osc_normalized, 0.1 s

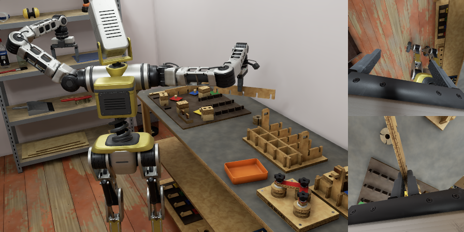R 172 -599 1057, 0 1 -100, -91 42 0, 8. L 318 315 1221, 0 0 -100, 0 -100 0, 110. Base. Camera -1603 -287 1713, 91 2 -41, 0 -100 -6

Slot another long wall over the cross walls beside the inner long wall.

[-0.136, -0.093, 0.021, -0.005, 0.005, -0.102, 1.00, 0.000, 0.000, 0.000, 0.000, 0.000, 0.000, -1.00, 0.000, 0.000, 0.000]
